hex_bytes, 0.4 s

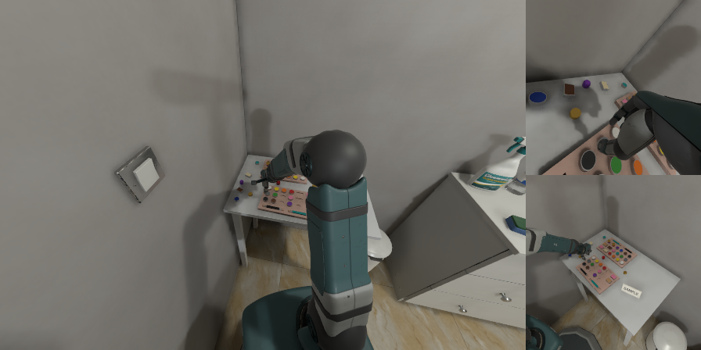R 8 630 586, -6 100 -2, -15 1 99, 18, tips 15 23 124, 15 71 126, 6 43 74. Base. Camera 687, 0 68 73, 100 0 0

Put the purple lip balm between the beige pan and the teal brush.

B34B3A866808778608CEC800800800800800800800800800800800800
